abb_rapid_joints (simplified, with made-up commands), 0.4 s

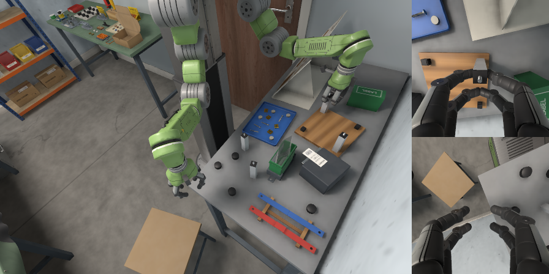R joints 58 -21 43 93 114 155 -14, 256 -476 139, 0 0 -100, 34 94 0, 37, tips 18 -26 147, 18 26 147, -18 26 147, -18 -26 146. L joints -1 -5 30 84 125 142 26, 462 190 98, -2 -1 -100, 16 99 -1, 14, tips 19 14 144, 18 -16 143, -18 -4 140, -18 4 140. Torso joints 805. Base. Camera 601 -597 817, -51 36 -78, 74 65 -18
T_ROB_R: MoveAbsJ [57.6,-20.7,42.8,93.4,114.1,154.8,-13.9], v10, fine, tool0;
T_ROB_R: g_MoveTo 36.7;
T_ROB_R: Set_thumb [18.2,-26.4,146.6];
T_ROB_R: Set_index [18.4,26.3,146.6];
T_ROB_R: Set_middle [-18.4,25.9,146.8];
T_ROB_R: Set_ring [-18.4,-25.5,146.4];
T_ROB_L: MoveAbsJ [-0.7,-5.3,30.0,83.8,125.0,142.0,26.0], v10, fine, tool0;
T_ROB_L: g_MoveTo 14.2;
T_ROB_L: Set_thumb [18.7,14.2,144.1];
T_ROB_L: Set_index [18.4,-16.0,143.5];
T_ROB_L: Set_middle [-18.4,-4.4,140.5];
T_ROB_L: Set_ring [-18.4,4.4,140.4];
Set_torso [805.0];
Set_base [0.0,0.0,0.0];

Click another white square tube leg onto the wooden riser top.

T_ROB_R: MoveAbsJ [57.8,-20.9,43.0,93.5,114.1,154.9,-14.1], v10, fine, tool0;
T_ROB_R: Set_thumb [18.2,-26.5,146.6];
T_ROB_R: Set_index [18.4,26.2,146.7];
T_ROB_R: Set_middle [-18.4,25.4,146.4];
T_ROB_R: Set_ring [-18.4,-25.8,146.5];
T_ROB_L: MoveAbsJ [-0.6,-6.9,32.0,85.0,123.4,144.2,24.3], v20, fine, tool0;
T_ROB_L: g_MoveTo 0.0;
T_ROB_L: Set_thumb [18.5,-25.9,116.6];
T_ROB_L: Set_index [18.4,36.8,100.6];
T_ROB_L: Set_middle [-18.4,35.3,104.7];
T_ROB_L: Set_ring [-18.4,-35.3,104.7];
Set_base [0.1,0.0,0.0];
